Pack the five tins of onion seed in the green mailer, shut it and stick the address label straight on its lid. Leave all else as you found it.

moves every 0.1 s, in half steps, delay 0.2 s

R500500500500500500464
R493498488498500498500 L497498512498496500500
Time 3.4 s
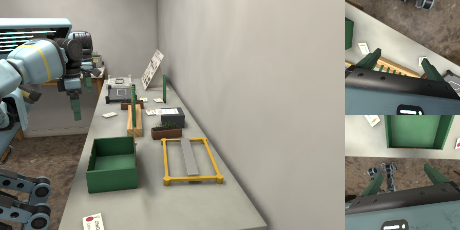C522 R417585457500600501541501409110e384549390 L404586537500600500459500591110e364549600

R482494471496498494500 L492496533494492498500
R468494454495498488500 L488494553490488499500
R457496439495498484500 L485490571488482497500
R461504443497498486500e495588464 L485490569488482497500
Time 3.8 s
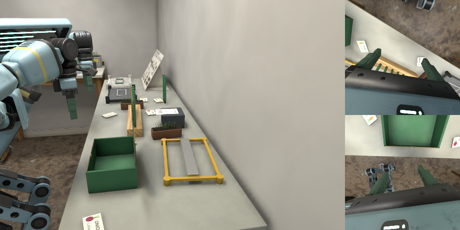C522 R415584452503600499542498409074e383552388 L403585541501600497456503590110e363549604

R477512468499500492500e500562480 L490494549492488499500
R491518491502502498500e503536492 L496498526496494500500
R498520498504502500500e502526496 L497498518496496500500
R498518500e502524494 L496496520496496500500
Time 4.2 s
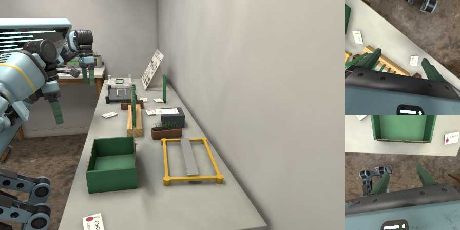C522 R408585443512599498542493410074e382568381 L401583554503599490446510584110e355552618

R496518502504500500500e502524496 L496496520498494500500
R496520500504502500500e500528494 L498498520498494500500
R498520500504502500500e500524496 L497498518496496498500
R498518502504500500500e481506489 L495498518496496498500
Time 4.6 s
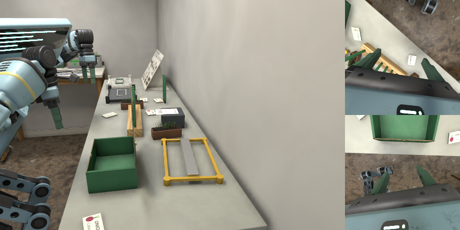C522 R408590444512599501541496409074e383574380 L400583558503599488443512581110e353553621

R496516502504500498500e455482483 L496496520496496500500
R497524510506500498500 L492496531496492500500
R499540544510500499500 L489492561490484499500e453510546
R503548570512498501500 L486490581486480497500
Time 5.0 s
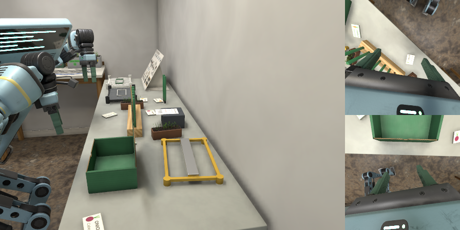C522 R407594444514599504541498409074e378575378 L399582562504599485440515579110e350554625

R503532566e624590553 L487492571488484497500
R504512548502498500500e617582563 L490494547492488499500
R505504540e580538554 L493494537494490498500
R501502540500498500500e558512546 L493494537494492498500
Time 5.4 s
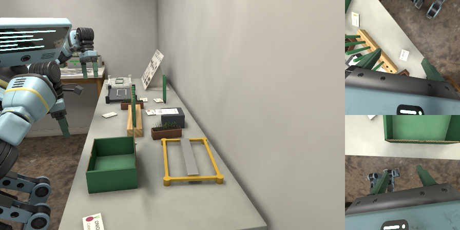C522 R407601457513599510542504409074e391585383 L396580577509597477432523569110e339558635

R500502548500496500500e556506548 L491494543492490499500
R501506570500494500500e569498569 L489492565488484499500
R503508594500494500500e577482590 L485488589486478497500
R504508608500492500500e572472597 L480486602484476497500
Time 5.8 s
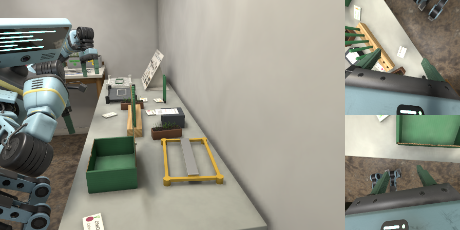C522 R408602466513599510544504410074e407590395 L395579586512595472426527562110e332560640

R502508608500492500500e557460594 L480486602482476497500
R502508606500492500500e545452591 L482486602482476497500
R504508606502492498500e535450584 L482484600484476495500
R504510608502492500500e527448584 L482484602484474495500
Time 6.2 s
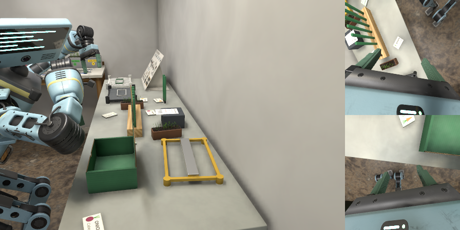C522 R409604489513599510549502413074e422585415 L391576608520591463418536544110e319566647

R504508608502492500500e523462591 L482486602484474497500
R504508606502492500500 L482486602484476497500
R504508606502492500500 L482486600484476497500
R504510608500492500500 L483488598484476497500
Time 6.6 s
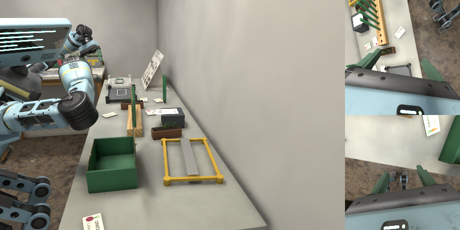C522 R410605512513599510554502416074e429574435 L387572630530585456412543522110e308570650

R504510608500492500500 L485488589486478497500
R504508608502494500500 L487490571488482497500
R504508608502494500500e489496593 L492492547492488499500
R504508608502492500500e483494592 L496496522e498494498
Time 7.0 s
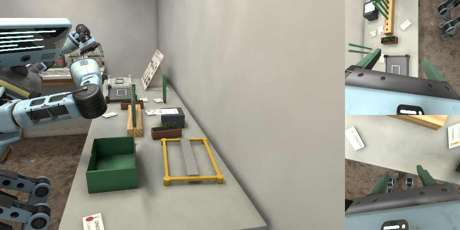C522 R411607536513599510558501419074e431574458 L383570650540578452411546502110e304571651

R504508606502492500500 L498500506500498500500
R504508606502492500500
R504512606500492500500
R504516606500492500500 L502500500
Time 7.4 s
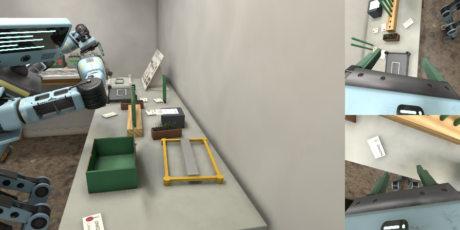C522 R412609559513599511562501422074e427573479 L382569655542577451412546497110e304570651

R506524602502492500500
R505542586502494500500
R503560568502496500500
R503558538
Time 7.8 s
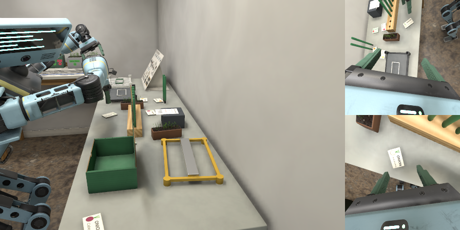C522 R413613581513599511566500425074e419574498 L383569655542577451411546497110e304571651

R501546516502498500500
R502526504
hold
hold
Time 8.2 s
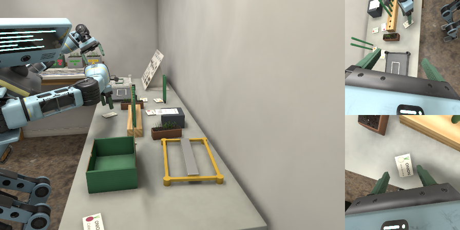C522 R413624589513598512568500426074e414579506 L383569655542577451411546497110e304571651

hold
R504516496
R508532493
R508540493 L500500500
R504540498
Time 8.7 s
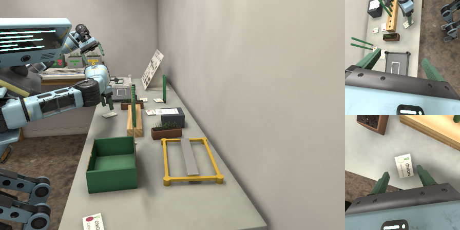C522 R413626588513598512568500426074e415581506 L382569655542577451412546497110e304571651

R500536500
R498528500
R498516500
R500506500
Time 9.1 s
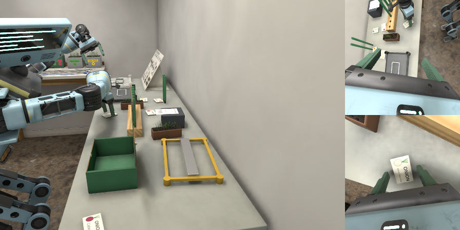C522 R414634588513598512568500426074e416585505 L383569655542577451411546497110e304571651

R500500500
hold
R500498500500500500465
L502504502498494502500
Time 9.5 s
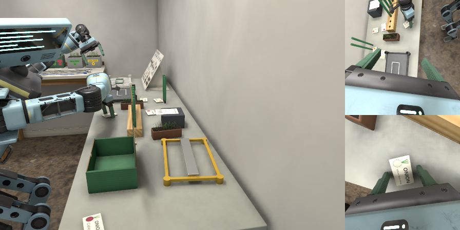C522 R414636588513598512568500426074e416586505 L382569655542577451411546497110e304571651

L504508504498486504500
L506512506497476508500
R500498500 L506516506495470510500
R500480500 L509518507495466512500
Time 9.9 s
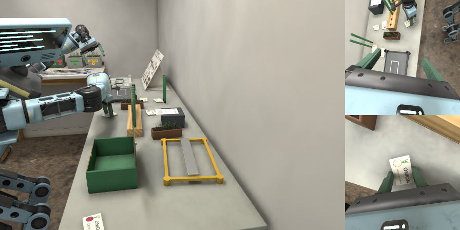C522 R414636588513598512568500426049e416586505 L383570655544577454411544490110e303571651

R500456500 L509518507495464512500
R500430500 L507518508495466512500
R502412498 L507518508495466512500
R503404490 L507518508495466512500
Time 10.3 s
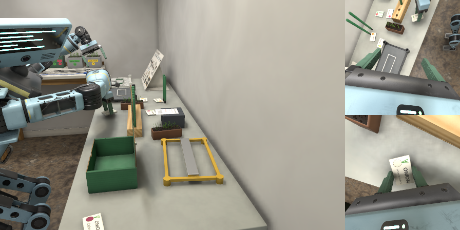C522 R414630587513598512568500426049e416584505 L385574657547580463413535465110e300572652

R504410474 L507518508495466512500
R510438441498502500500 L507520508495466512500
R513470413 L508518505495464512500
R518486398500504502500 L508518505495464512500
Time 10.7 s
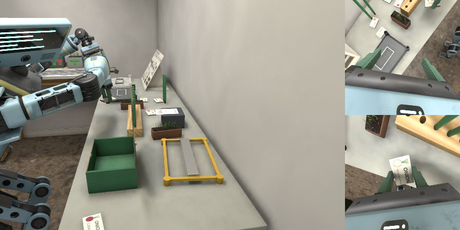C522 R415610583513598512568500426049e415573503 L386578659548583472422525443110e298573652

R520490396 L506518506495466512500e496494498
R522492396 L505520508495466512500
R526492398498502500500 L505518508495466512500
R532492399498504500500 L507518508495466512500
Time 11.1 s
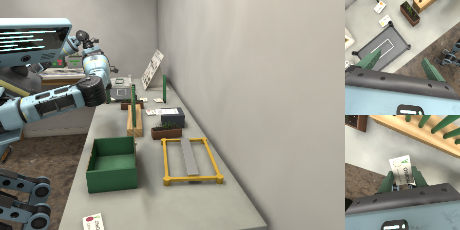C522 R418607562513598512566500425049e425572485 L388582660546587481438516423110e298573652

R535492403500504500500 L506518506495466512500
R537494409500504500500 L504518506495466512500
R538496415 L504518506497466512500
R531496435 L505520508495466512500
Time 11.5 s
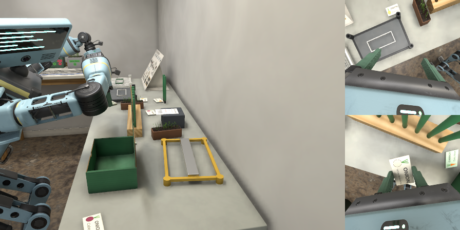C522 R425605540514598512564500424049e431573464 L389586661542590489459508409110e299572652

R521496458498502500500e499498456 L504520506495466512500
R510498479 L503520508495464512500
L502518506495464512500
L504518506495466512500e516488497
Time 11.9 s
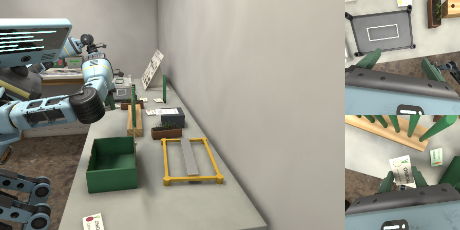C522 R431604528514598511563500423049e431575449 L390591663535594496484502401110e302572652

L504518506495466512500
L504516506495466512500
L504520504495466512500
L504520506495466512500
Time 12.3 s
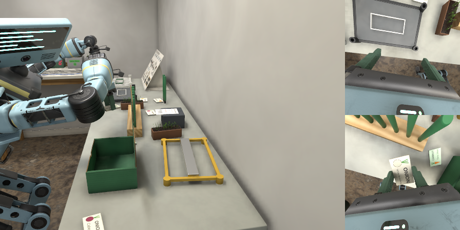C522 R431604527514598511563500423049e431574449 L391594664526597501511498401110e305570651

R500500500 L502518504495466512500
L502518504495466512500
L504518504495466512500
L504518504495466512500
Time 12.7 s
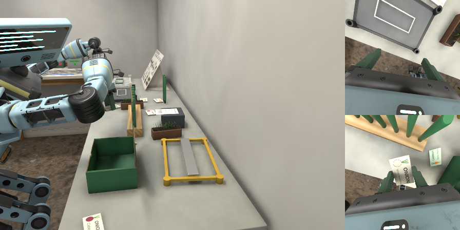C522 R431604527514598511563500423049e431574449 L392598665516599502537496407110e310570650

L504518504495466512500
L502516504497466512500
L502516502497470512500
L502512502497476508500
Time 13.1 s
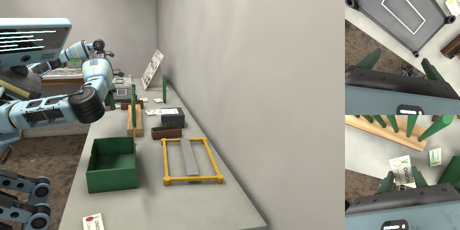C522 R431604527514598511563500423049e431574449 L392602666506600502560497420110e316570649

L502508502496484506500
L500504502498492504500
L500502500
hold
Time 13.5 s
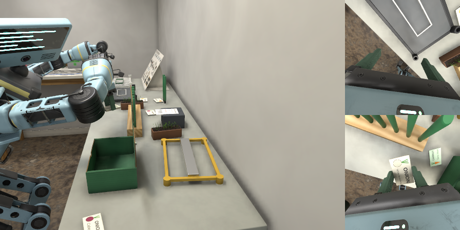C522 R431604527514598511563500423049e431574449 L393605666500600500572500431110e320570648

hold
B500500499
B501500492
B502499480
B504498465
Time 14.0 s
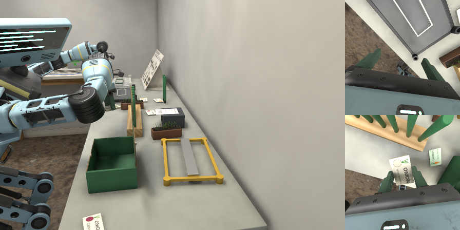C522 R431604527514598511563500423049e431574449 L393605666500600500572500431110e321570648

B506497452
B507497441
B508497433
B508497429
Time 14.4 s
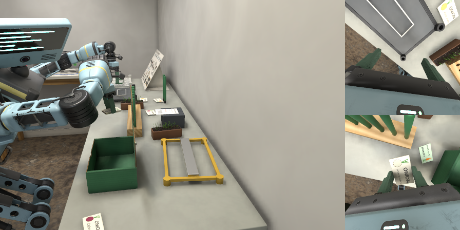C522 R435604515515598509555499417049e427574436 L410605657500600500565500424110e337570645

B508496427
B508496430
B507496435
B506497443
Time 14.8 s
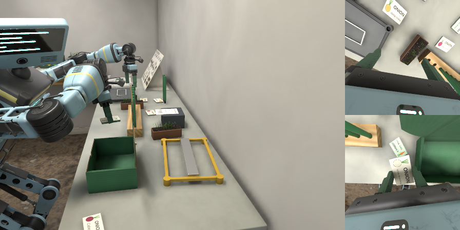C522 R438604486516598506537500407049e414574411 L444605630500600500547500412110e370570635

B505498454
B504499468
B502499482
hold
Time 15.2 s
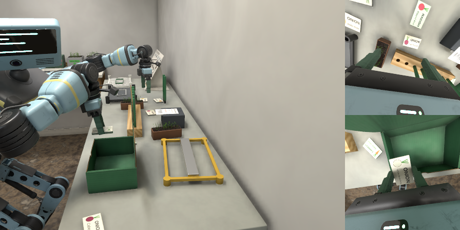C522 R436604462517598503520500402049e399574393 L467605603499600500531500405110e395570620

hold
hold
hold
hold
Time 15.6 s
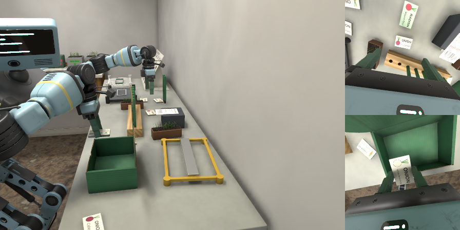C522 R435604458517598503517500401049e396574390 L471605598500600500528500404110e399570617

hold
hold
R510508499 L508494503498500506489
R522516498 L514494503497500512500
R532522500 L508524493493500519500
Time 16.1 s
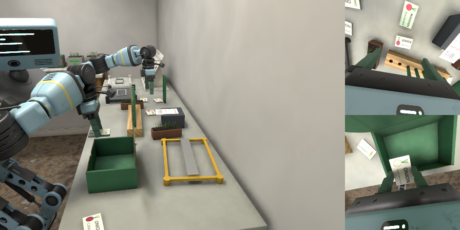C522 R435604458517598502517500401049e396574390 L471605598500600500528500404110e399570618

R536524499 L497558490492500523500
R530522500 L494576494495500516500
R522516500 L496578498499500508500
R512506499 L496564500
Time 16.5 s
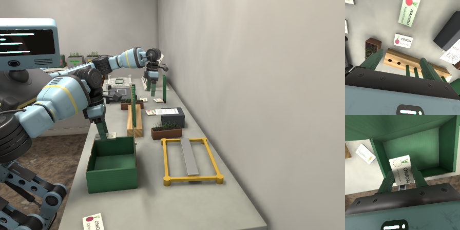C522 R442608458517599503517500401049e398577392 L472610597487599496528500404099e405572611

L498544500
R500500500 L500520500
L500506500
hold
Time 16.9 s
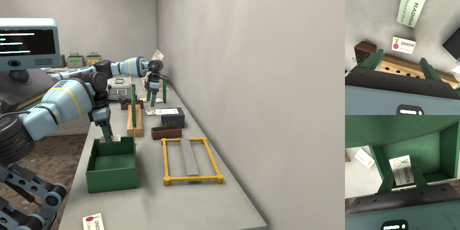C522 R445610458517598503517500401049e398578392 L471624597483598495528500404099e405578613

hold
R500520502 L502516502
R500544504 L504536502500498500500
R500568504 L504548502
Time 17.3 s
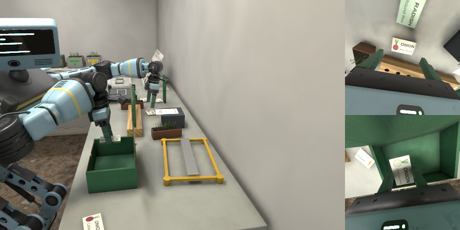C522 R445610458517598503517500401049e398578392 L471625597483598495528500404099e405578613

R500582502 L502548502
R500576500 L500540500
R498560500 L500530500
R500544500 L500516500
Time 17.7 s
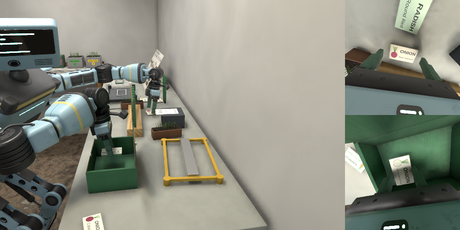C522 R445626459517599502517500401049e398585391 L472635597483598495529500404099e405582613

R500536500 L500506500
R500520500
hold
hold
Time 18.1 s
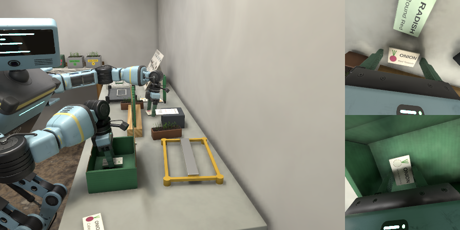C522 R445635459517599502517500401049e398590391 L472638597483598495529500404099e405584613

R500498500500500500517 L500500500500500500465
hold
hold
hold
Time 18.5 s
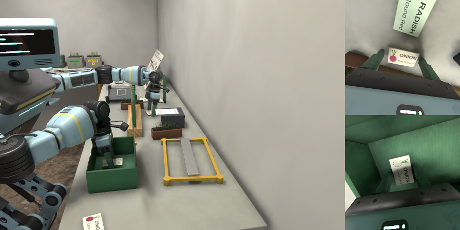C522 R445635459517598503517500401064e398591391 L472638597483598495529500404086e405584613

hold
hold
R500496500
R500478500
R500456500 L500496500
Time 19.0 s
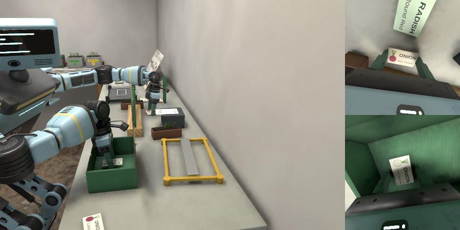C522 R445635459517598502517500401066e398591391 L472638597483598495529500404073e405584613

R500428500e502458504 L500476500
R500408500e503446508 L500452500
R498400496500504500500 L500424500
R495406486500512502500 L500404496500502500500
